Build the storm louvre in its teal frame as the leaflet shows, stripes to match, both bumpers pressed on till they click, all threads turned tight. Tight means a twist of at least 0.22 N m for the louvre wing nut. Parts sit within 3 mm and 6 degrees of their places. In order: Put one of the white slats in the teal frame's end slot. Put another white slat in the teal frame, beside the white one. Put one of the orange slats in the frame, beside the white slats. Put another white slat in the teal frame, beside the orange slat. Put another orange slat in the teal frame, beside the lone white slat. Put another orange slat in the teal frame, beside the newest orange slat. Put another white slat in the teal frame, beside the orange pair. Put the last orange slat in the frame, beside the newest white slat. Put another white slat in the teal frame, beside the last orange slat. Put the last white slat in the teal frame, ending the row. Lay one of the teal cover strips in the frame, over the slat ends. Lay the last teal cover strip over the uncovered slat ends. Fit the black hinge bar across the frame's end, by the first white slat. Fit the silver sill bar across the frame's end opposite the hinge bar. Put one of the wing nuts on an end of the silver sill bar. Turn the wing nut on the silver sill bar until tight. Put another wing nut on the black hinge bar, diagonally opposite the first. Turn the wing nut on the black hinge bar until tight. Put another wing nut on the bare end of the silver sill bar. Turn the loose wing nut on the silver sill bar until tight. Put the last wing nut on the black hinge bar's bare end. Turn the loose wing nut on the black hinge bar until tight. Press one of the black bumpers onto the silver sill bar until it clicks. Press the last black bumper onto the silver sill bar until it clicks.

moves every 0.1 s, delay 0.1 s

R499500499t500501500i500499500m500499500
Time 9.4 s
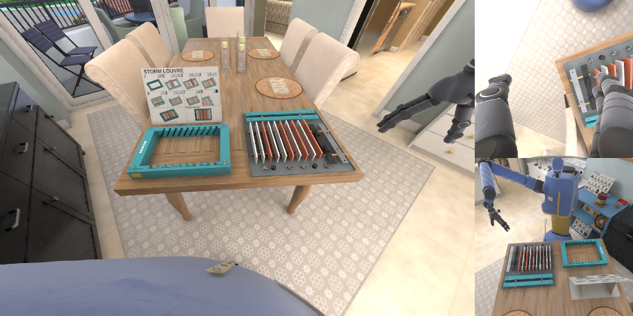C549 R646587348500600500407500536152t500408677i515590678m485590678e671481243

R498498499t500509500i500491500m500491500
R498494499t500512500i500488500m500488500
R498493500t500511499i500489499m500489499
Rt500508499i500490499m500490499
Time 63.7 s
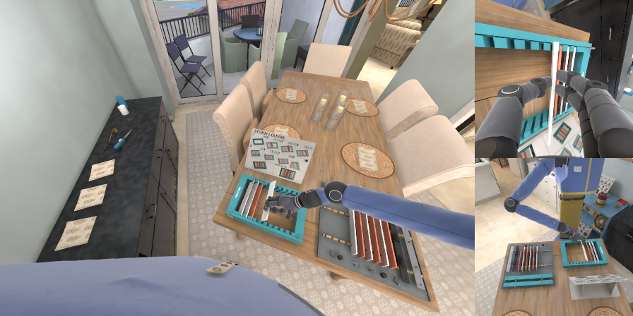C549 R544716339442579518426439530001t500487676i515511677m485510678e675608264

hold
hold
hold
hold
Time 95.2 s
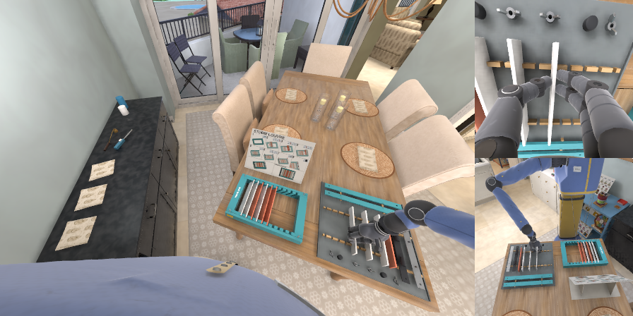C549 R655733303495600501407495536005t500485677i515513679m485512679e692581223

Rt500513494i500491495m500491495
Rt500520489i500485492m500485492
Rt500521489i500483492m500483492
hold
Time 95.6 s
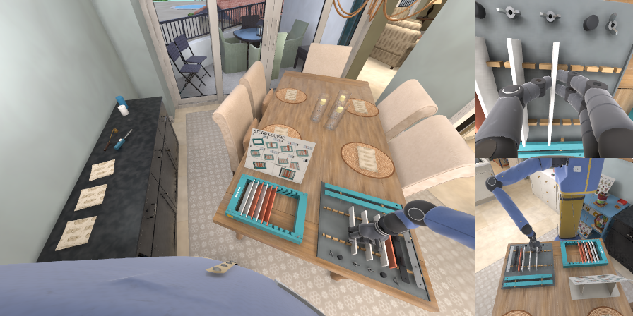C549 R656733303495600502407495536001t500487676i515511678m485511678e693581223

hold
R498491499
R498481499
R499470500
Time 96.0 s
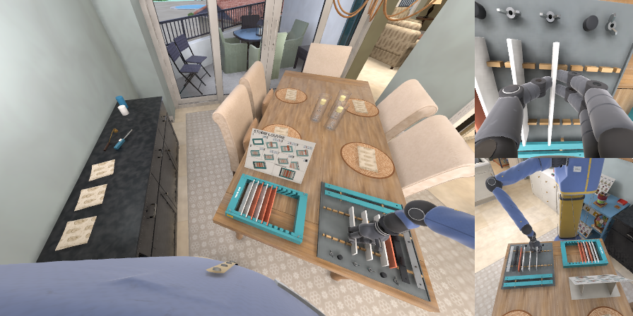C549 R655732303495600502407495536001t500488676i515511678m485511678e693580222

R497464500
R486463503500500502500e503484492
R473469507501500505500e502487498
R461482511502500507500
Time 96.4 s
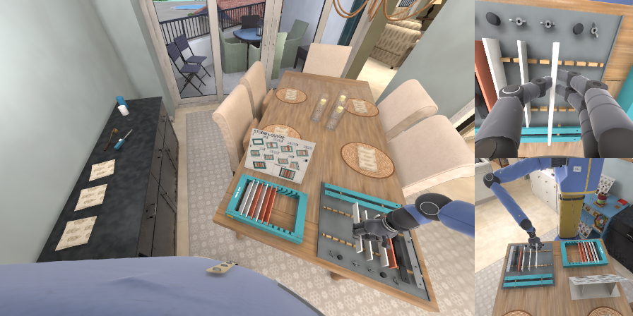C549 R653717304494600502407494536001t500488676i515511678m485511678e694575218

R453494514503500509500
R449499515503500510500
R449500515503500511500e498507512
R450500515503500511500e498507512
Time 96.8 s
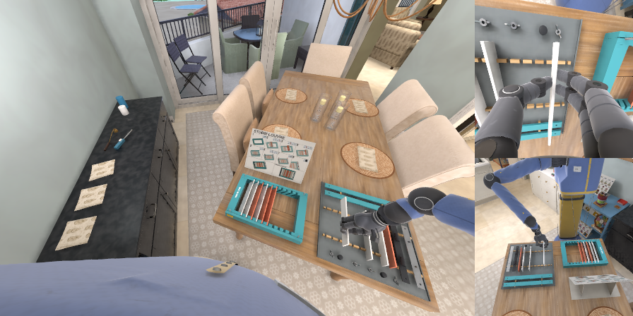C549 R635712310483598506409482536001t500488676i515511678m485511678e694576221

R449499515504500511500e497509512
R449500514504499510500e497511511
R449500514504499510500e496513512
R449500515504500511500e496512512
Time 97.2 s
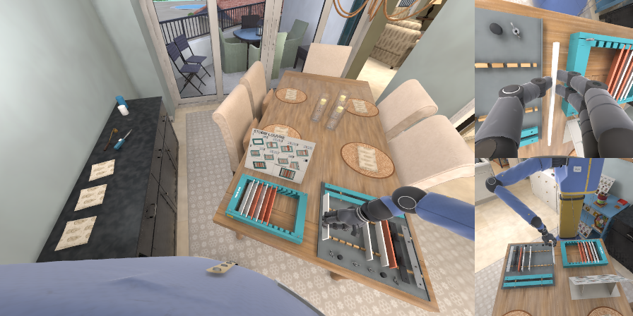C549 R613712316469594510412467535001t500488676i515511678m485511678e692580228

R450500515504500511500
R450500515504500510500
R450500514504500510500
R449501515504500510500
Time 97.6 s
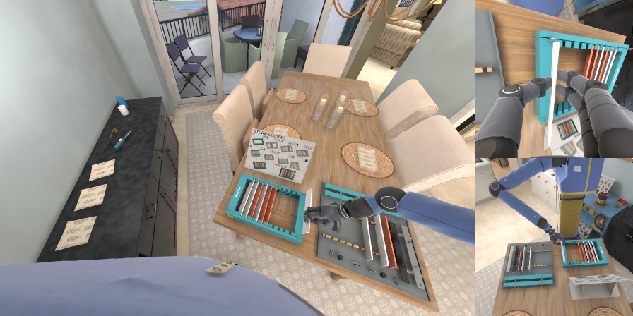C549 R592712323455588514418453532001t500488676i515511678m485511678e690586235

R451503514504500510500e492518515
R456509513503500508500e491518517
R463514511502500506500e490519516
R474516508e492516511
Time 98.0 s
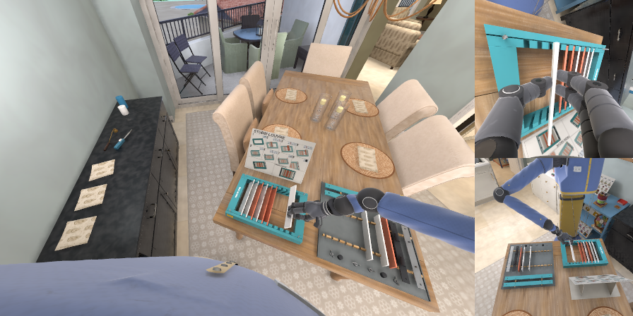C549 R571713329444581518425442530001t500488676i515511678m485511678e686595244

R483515504e494512508
R492510502e498506502
Re501501498
hold
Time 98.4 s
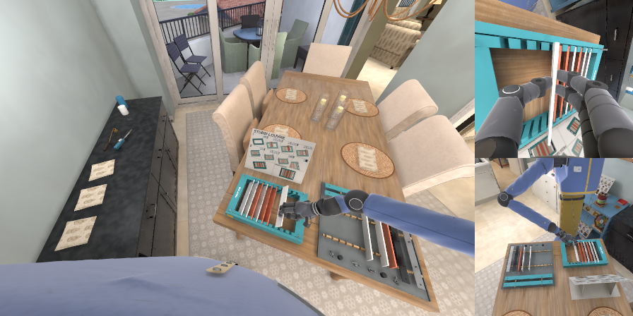C549 R564719332442579518426439530001t500488676i515511678m485511678e683601249

hold
hold
hold
hold
R498504499502500502500
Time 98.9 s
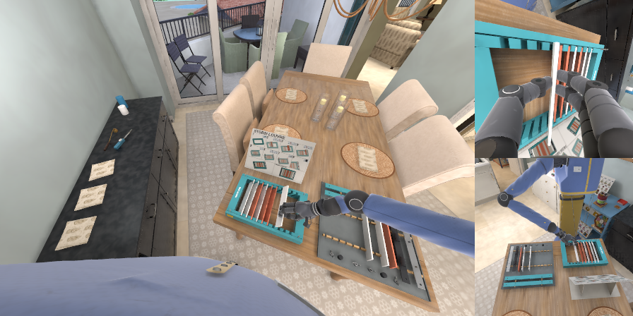C549 R564718332442579518426439530001t500488676i515511678m485511678e683601248

R498507499503500504500
R498507499
R498506501500501501500
R496507502
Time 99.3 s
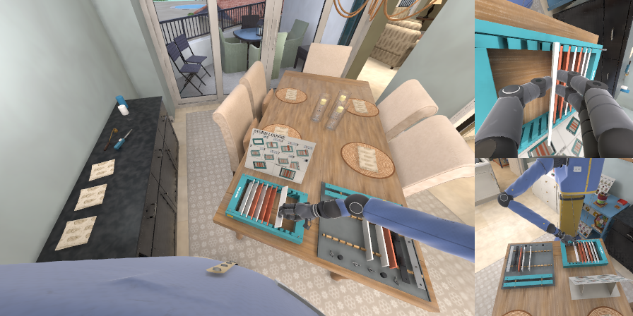C549 R563721332439577520429436528001t500488676i515511678m485511678e683603247

R495508502
R496509502501500500500
R496509501502500500500
R493510501503501499500
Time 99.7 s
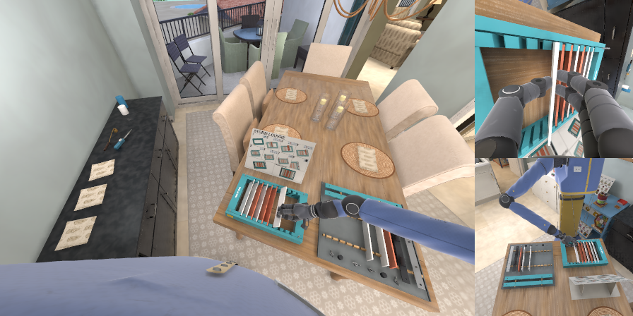C549 R562724333439576521429435529001t500488676i515511678m485511678e681605248

R490513501503502499500
R489514501502501499500e495507505
R491513502
R491512504
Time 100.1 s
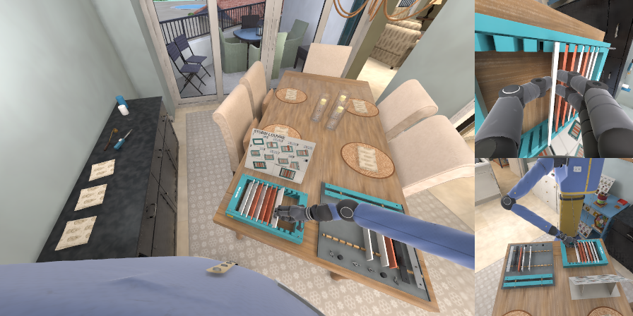C549 R558730334440576524429435527001t500488676i515511678m485511678e679609249

R491512502
R495507501
hold
hold
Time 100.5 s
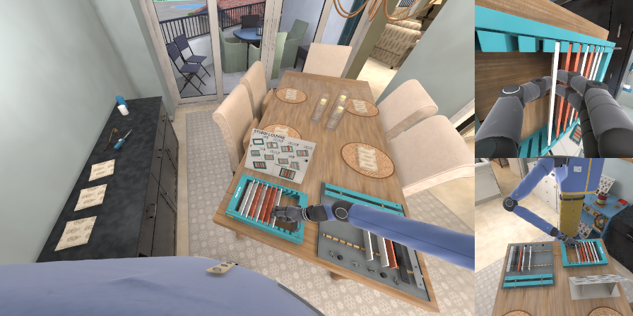C549 R556733334440576524429435528001t500488676i515511678m485511678e677612251

hold
Rt500510496i500491497m500491497
Rt500501500i500499500m500499500
Rt500499500i500501500m500501500
Rt500498499i500503499m500503499
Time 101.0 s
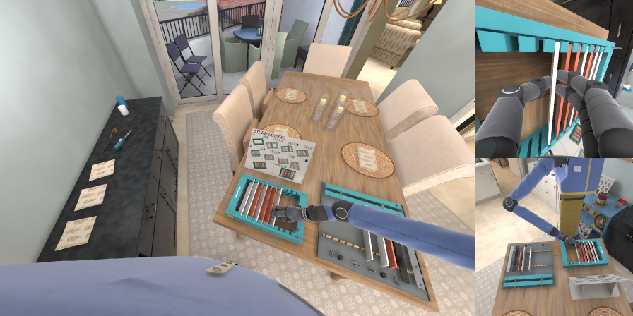C549 R556733334440576524429435527003t500486677i515512678m485512678e677612251

Rt500497499i500504499m500504499
hold
hold
Rt500499500
hold
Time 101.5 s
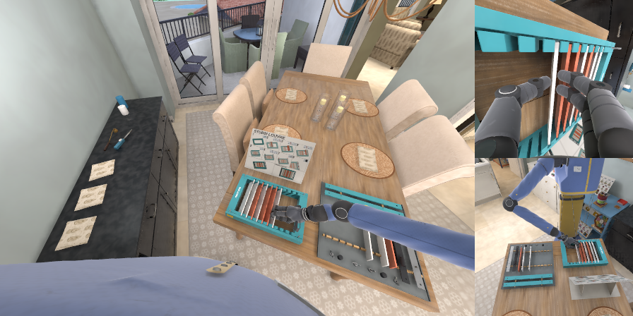C549 R556733334440576524429435527011t500483676i515517677m485516678e677612251

Rt500499501
R502496498
R509488495
R520482492500500499500
R529479488499500498500
R537480486498500497500e518470476
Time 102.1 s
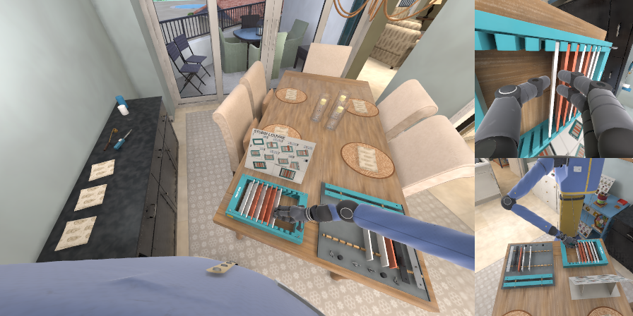C549 R561729333440577524428436527012t500482677i515517678m485516678e680609247

R544486484498500495500e517469476
R548493484498500494500i500500501e515472475
R548497484497500494500e512476477
R549498484497500493500
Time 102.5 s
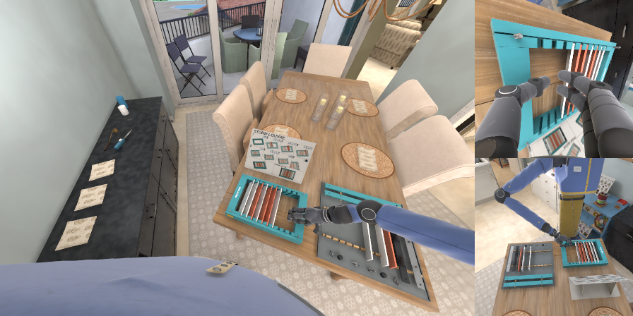C549 R579723326446581522425441529012t500482677i515517678m485516678e687597237

R549499483496500493500
R549499483496500493500
R549498484497499493500e507480480
R549499484497500492500e507479480
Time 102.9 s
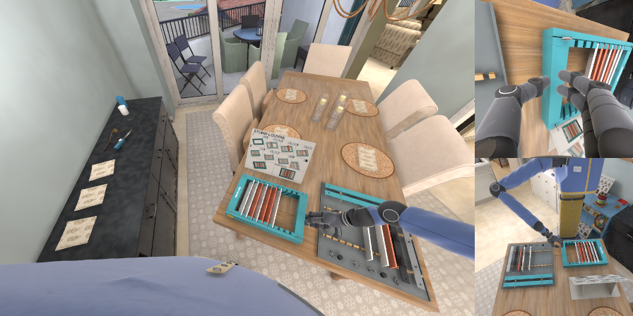C549 R601722319454587519420450532012t500482677i515517678m485516678e691589227

R549499484497500492500e505483481
R548499484497500493500e504485482
R549498484497500493500e504484481
R549498484497500492500
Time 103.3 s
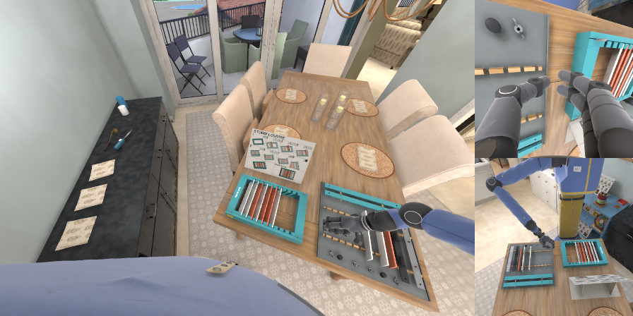C549 R622721312463591515415460533012t500482677i515517678m485516678e693581218

R548499484497500492500
R548499484496500493500
R549499483496500493500
R549498483497500492500e501489487
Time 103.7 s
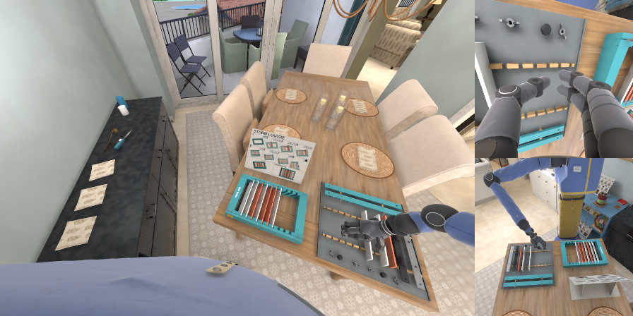C549 R644721306472595511411470535012t500482677i515517678m485516678e694576211

R549498484497500492500e501490488
R549498484497500492500e501491490
R549500483497500492500e501492490
R549498484497500492500
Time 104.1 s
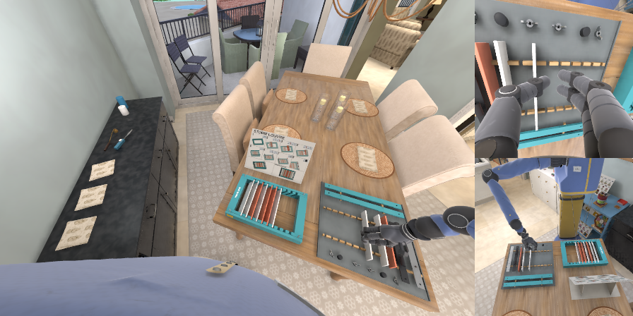C549 R666720298482598507409480536012t500482677i515517678m485516678e694572205

R550499483497500493500
R544501486497500493500
R538507487497500494500
R527513492498500495500
